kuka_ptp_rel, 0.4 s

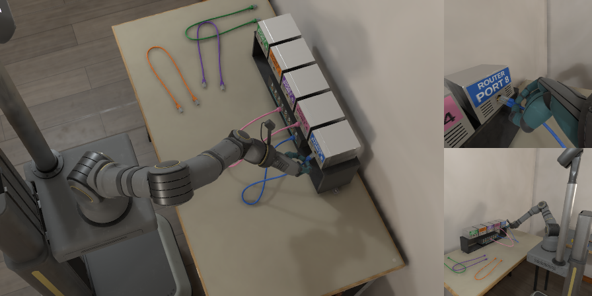R joints 50 51 55 113 40 -58 9, 613 -86 936, 80 16 -57, 23 -97 5, 0, tips 15 32 91, 16 47 92, 6 37 53. Torso joints 547. Base. Camera 133 -627 2351, 17 42 -89, 94 -35 2

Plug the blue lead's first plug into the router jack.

PTP_REL {A1 0.29, A2 -0.18, A3 0.00, A4 0.31, A5 -0.16, A6 0.09, A7 0.18}
GRIP(0.1)
